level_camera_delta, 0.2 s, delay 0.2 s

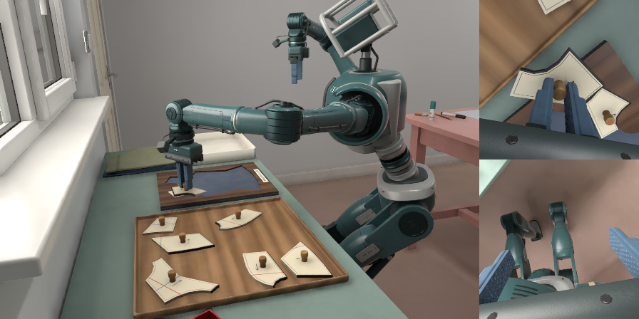R 212 201 1604, 0 100 0, 29 0 96, 110. L -171 418 1087, -1 100 -1, -75 0 66, 14. Base. Camera 495, -1 31 95, 100 5 0

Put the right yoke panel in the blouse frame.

R500500500 L473500602500525500486 B500500500
